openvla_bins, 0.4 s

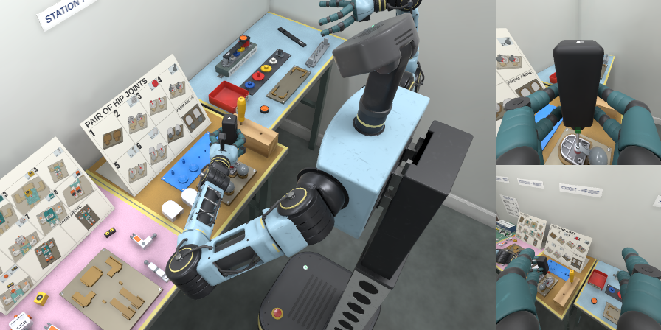R 212 -427 1146, -95 12 28, 6 -83 56, 112, tips 19 -66 131, 19 66 131, -19 66 131, -19 -66 131. L -57 -92 1300, 16 -63 76, 99 13 -10, 35, tips 19 25 130, 19 -26 130, -19 -26 131, -19 25 130. Base. Camera 1155, 0 -62 -79

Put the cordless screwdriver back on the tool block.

128 128 128 128 128 128 255 128 128 128 128 128 128 128 128 128 128 128 128 128 125 125 128 128 128 46 128 128 128 128 128 128 128 128 128 128 129 129 128 128 128
